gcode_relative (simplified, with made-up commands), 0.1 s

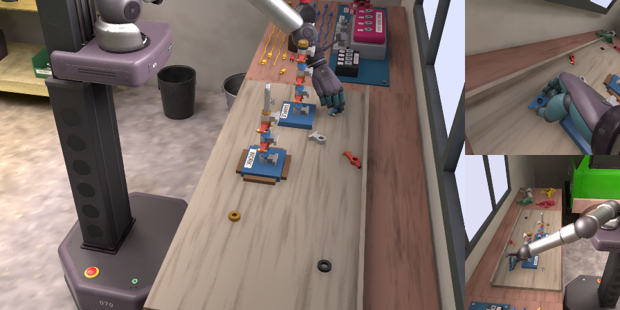R 645 203 41, 25 15 -95, 51 -86 0, 9, tips 15 29 124, 16 64 125, 6 43 71, -10 40 63, -21 39 57. Base. Camera 662 -1207 864, -19 78 -59, 97 24 0

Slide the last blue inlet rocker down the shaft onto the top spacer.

G91 G1 X0.0 Y0.0 Z0.0 A0.0 B0.0 C0.0 S0.0
M100 (index) 0.2 -1.3 0.0
M100 (middle) 0.0 0.0 -1.0
M100 (ring) 0.0 -0.1 -1.2
M100 (little) 0.5 0.1 -1.4
